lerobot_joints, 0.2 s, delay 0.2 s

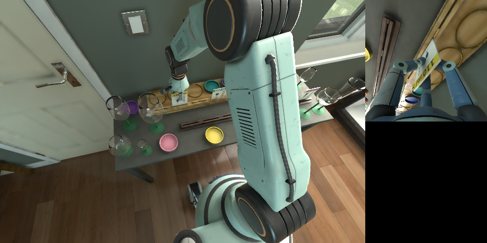R joints -11 33 99 -2 41 13, 488 101 106, -1 0 -100, 100 0 -1, 0, tips 0 -8 146, 5 4 145, -5 4 146. Torso joints 286. Base. Head -14 62. Camera 34 195 717, 45 -11 -88, -24 -97 0
{"j1.pos": -11.3, "j2.pos": 32.8, "j3.pos": 99.4, "j4.pos": -2.0, "j5.pos": 41.5, "j6.pos": 12.9, "grip.pos": 0, "thumb_x.pos": 0.0, "thumb_y.pos": -8.2, "thumb_z.pos": 145.7, "index_x.pos": 4.7, "index_y.pos": 4.2, "index_z.pos": 145.3, "middle_x.pos": -4.7, "middle_y.pos": 4.2, "middle_z.pos": 145.6, "t1.pos": 285.8, "forward.pos": 0.0, "left.pos": 0.0, "turn_left.pos": 0.0, "pan.pos": -13.8, "tilt.pos": 62.2}

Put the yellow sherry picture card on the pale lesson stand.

{"j1.pos": -11.3, "j2.pos": 33.1, "j3.pos": 99.3, "j4.pos": -2.1, "j5.pos": 41.3, "j6.pos": 13.4, "grip.pos": 33, "thumb_x.pos": 0.0, "thumb_y.pos": 23.6, "thumb_z.pos": 120.9, "index_x.pos": -30.3, "index_y.pos": -17.7, "index_z.pos": 106.3, "middle_x.pos": 31.4, "middle_y.pos": -17.7, "middle_z.pos": 105.6, "t1.pos": 285.8, "forward.pos": 0.1, "left.pos": 0.1, "turn_left.pos": 0.0, "pan.pos": -13.6, "tilt.pos": 62.2}
